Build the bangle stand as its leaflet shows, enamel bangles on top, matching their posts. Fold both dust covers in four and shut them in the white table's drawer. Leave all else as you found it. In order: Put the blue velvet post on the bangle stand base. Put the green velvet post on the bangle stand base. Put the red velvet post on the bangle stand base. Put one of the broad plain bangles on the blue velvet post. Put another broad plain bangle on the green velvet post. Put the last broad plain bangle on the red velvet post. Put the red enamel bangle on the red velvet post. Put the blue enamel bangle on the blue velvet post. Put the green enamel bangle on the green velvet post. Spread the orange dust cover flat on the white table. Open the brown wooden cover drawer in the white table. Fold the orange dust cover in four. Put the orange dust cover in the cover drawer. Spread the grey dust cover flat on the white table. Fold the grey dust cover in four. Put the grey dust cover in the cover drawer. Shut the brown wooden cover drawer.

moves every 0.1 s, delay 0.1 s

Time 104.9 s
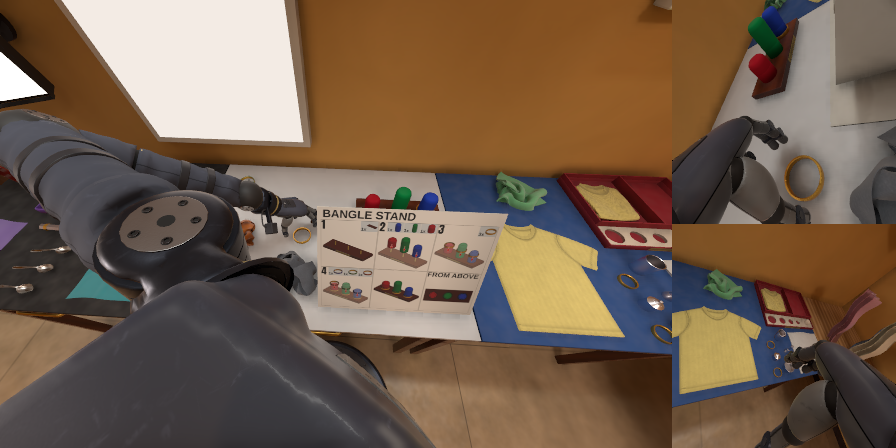C555 R641564252500600500571500571096t515488623i521606624m504606625r487607622l472604602e620564170 L470653353500600500412500452081t515501624i524405625m506405625r490460566l478461560e393552320 E545555

L501511500
L501511500
L500511500
L500510500e504505505
L500507500e504501506
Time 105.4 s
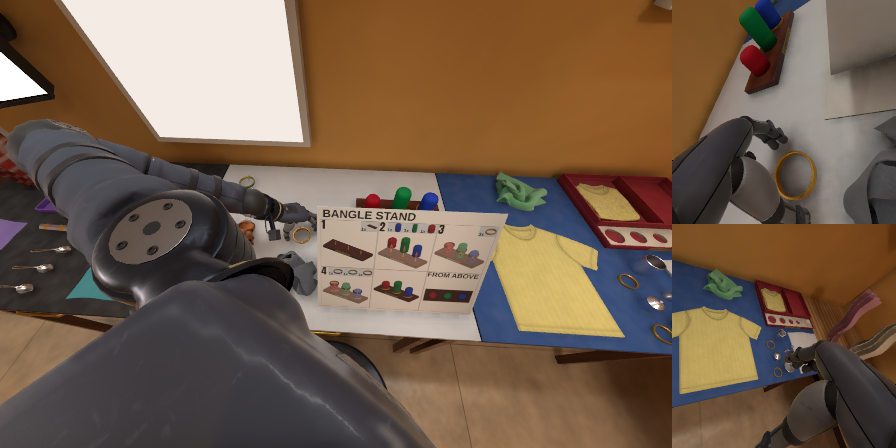C555 R641564252500600500571500571096t515488623i521606624m504606625r487607622l472604602e620564170 L471659353499600500412500452081t515501624i524405625m506405625r490460566l478461560e395556323 E545555

L500504499
L500502499
hold
hold
Lt500496500i500504500m500504500
Lt500488500i500512500m500512500
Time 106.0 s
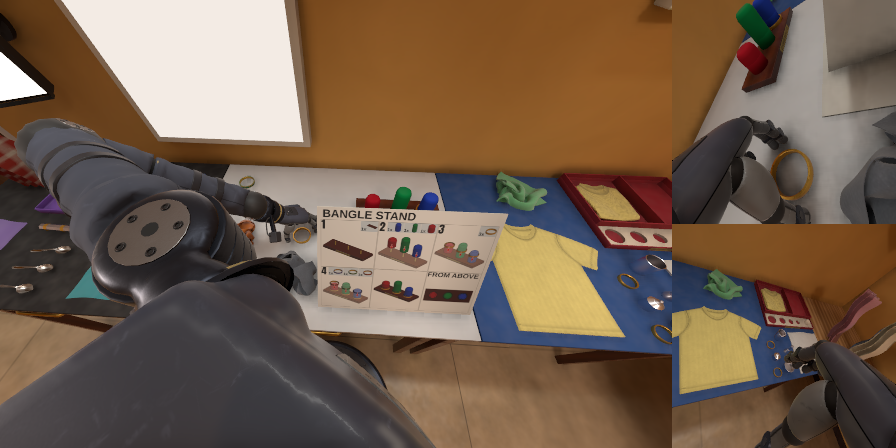C555 R641564252500600500571500571096t515488623i521606624m504606625r487607622l472604602e620564170 L471660352500600501412500452081t515501624i524405625m506405625r490460566l478461560e396556323 E545555

Lt500488500i500512500m500512500
Lt500489500i500512500m500512500
Lt500490500i500505500
Lt500502500i499500500m500501500
Lt501495500i499502500m500502499r500500499l500500499
